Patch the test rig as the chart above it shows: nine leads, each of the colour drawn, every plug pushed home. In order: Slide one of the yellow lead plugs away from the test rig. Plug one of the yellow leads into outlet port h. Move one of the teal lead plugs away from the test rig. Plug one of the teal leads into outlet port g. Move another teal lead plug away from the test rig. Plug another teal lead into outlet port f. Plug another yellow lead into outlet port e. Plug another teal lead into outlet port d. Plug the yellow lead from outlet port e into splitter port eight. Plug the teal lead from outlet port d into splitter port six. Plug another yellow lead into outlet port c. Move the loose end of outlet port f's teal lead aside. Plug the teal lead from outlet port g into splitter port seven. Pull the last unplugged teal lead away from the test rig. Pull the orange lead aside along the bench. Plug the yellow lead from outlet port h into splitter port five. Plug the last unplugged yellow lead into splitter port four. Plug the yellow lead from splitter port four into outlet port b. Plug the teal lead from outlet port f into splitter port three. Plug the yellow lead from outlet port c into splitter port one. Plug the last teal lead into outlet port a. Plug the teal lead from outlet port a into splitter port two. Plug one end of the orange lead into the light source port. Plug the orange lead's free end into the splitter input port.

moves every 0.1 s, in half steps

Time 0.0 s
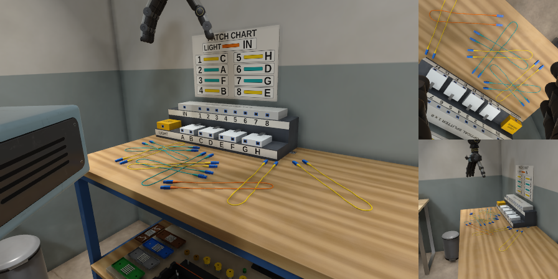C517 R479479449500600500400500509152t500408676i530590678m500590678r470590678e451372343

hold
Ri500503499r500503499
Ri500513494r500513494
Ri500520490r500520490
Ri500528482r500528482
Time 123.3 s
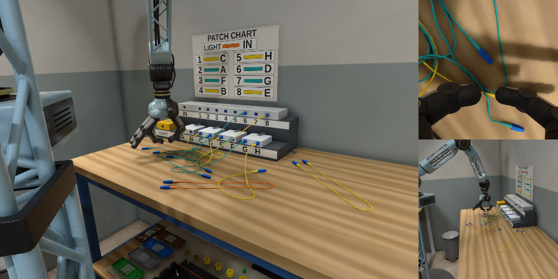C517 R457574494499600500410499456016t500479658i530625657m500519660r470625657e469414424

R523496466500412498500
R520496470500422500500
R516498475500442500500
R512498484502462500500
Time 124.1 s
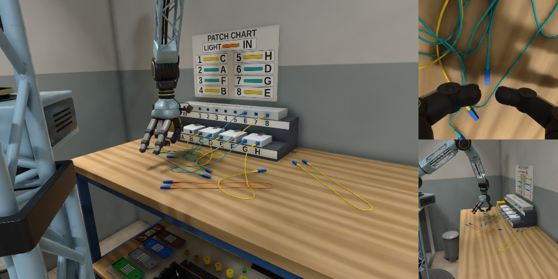C517 R461573487500600500455500411016t500479658i530625657m500519660r470625657e480415416

R509510496498500501500
R519522490495498503500
R526536488493496502500
R526542486495496503500
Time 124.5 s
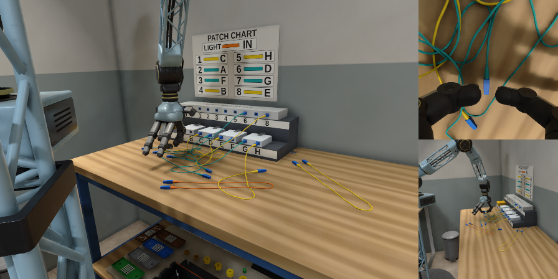C517 R465577485499600497456497410016t500479658i530625657m500519660r470625657e483419416

R519544490495498503500
R514540493498498501500t500502500m500499500
R507532498t500505500m500496500
R500522498500500500500
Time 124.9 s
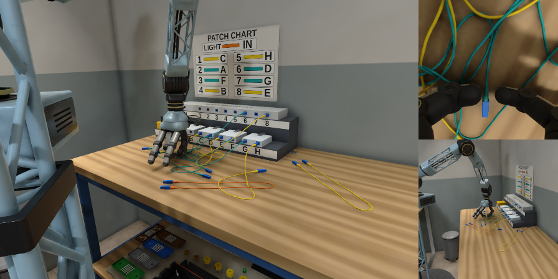C517 R468586484497600495458494410014t500481658i530625657m500518660r470625657e487426418

R500510500t500504500m500496500
Rt500504500m500496500
Rt500504500m500496500
Rt500504500m500496501
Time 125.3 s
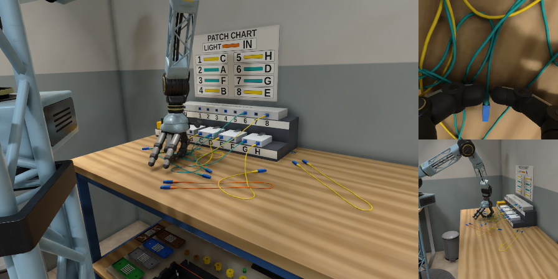C517 R468587484497600495457495410005t500485658i530625657m500513660r470625657e487426419

Rt500504500m500495501
Rt500504499m500495500
Rt500504500m500494500
Rt500500499m500499499
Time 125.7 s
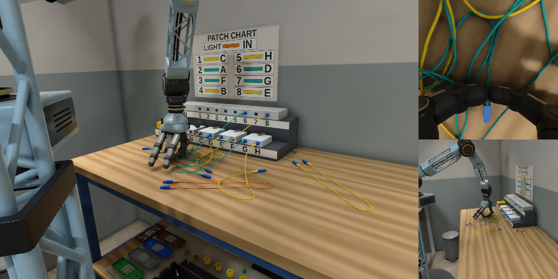C517 R468587484497600495457495410000t500488659i530625657m500509661r470625657e487426419

Rt500506496i500497503m500489493r500497503
Rt500514491i500495505m500479485r500493506
R498498500t500518488i500493506m500472479r500493506
R498478500i500492506r500492506
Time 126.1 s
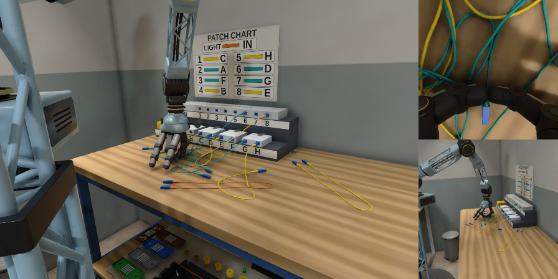C517 R468587484497600495457495410000t500488658i530621660m500508661r470619662e487426419

R500458500i500492506r500492506
R502464500t500518487i500492506r500492506
Ri500492505r500492505
R500500500i500492505r500492505
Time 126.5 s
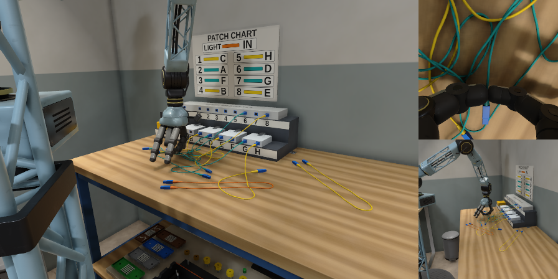C517 R468581484497600495457495410000t500488658i530611668m500508661r470610668e486422416

Ri500492505r500492505
Ri500492505r500492505
Ri500492505r500493504
R489500503
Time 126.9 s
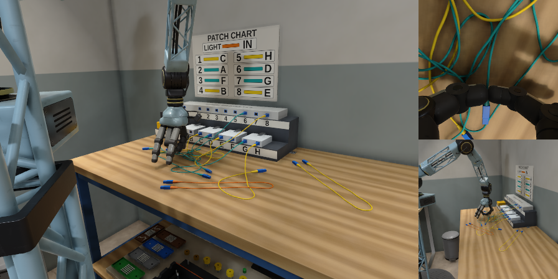C517 R468581484497600495457494410000t500488658i530601674m500508661r470601674e486422416

R467498510
R435494521e470498528
R402492531r500498501e453498540
R380490536
